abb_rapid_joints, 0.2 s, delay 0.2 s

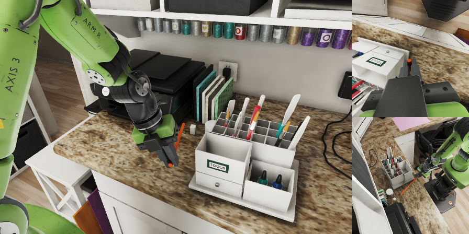R joints -3 30 -2 127 16 14 153, 380 -71 120, 15 -28 -95, -37 87 -31, 10. Torso joints 329. Camera 9 -318 553, 71 43 -56, 48 -87 -6
MoveAbsJ [-3.4,30.0,-2.3,126.5,15.6,14.2,153.2], vmax, fine, tool0;
g_MoveTo 9.5;
Set_torso [329.4];

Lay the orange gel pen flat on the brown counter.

MoveAbsJ [6.4,36.7,-1.5,127.4,3.4,6.2,161.5], vmax, fine, tool0;
g_MoveTo 7.1;
